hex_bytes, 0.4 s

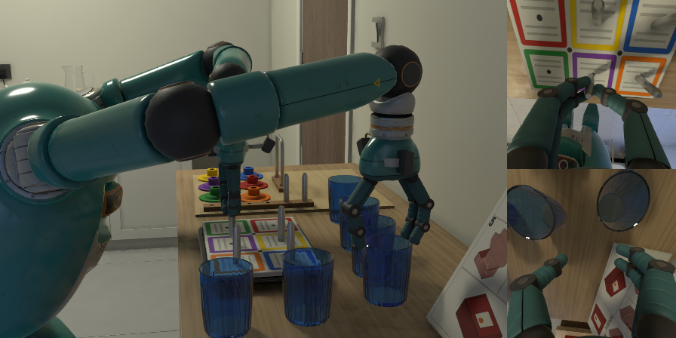R 187 297 851, -1 100 3, 93 0 37, 70, tips 0 -44 145, 12 43 146, -12 43 146. L -45 333 1125, 0 100 4, 13 4 -99, 2, tips 0 11 145, 12 -9 146, -12 -8 146. Base. Camera 436, 0 22 97, 100 1 0

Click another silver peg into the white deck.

8008008008008008007228008008008008008008008008007E5832806800800800FFF800800800800800800800800800800800800
